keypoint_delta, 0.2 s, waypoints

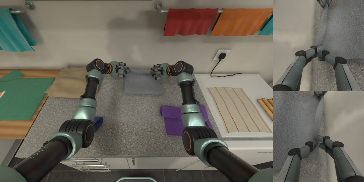R 107 531 596, -50 61 61, 0 -71 71, 0, tips 0 -11 146, 12 4 148, -12 8 147. L -65 528 611, 59 57 57, 0 71 -70, 0, tips 0 5 144, 12 7 142, -12 -8 146. Base. Head 0 50. Camera 778, 0 77 64, 100 0 0

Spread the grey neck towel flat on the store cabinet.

R500500500t500515493i500485493m500488495 L500500500t500474482i500513492m500524487 B500500500 E500499
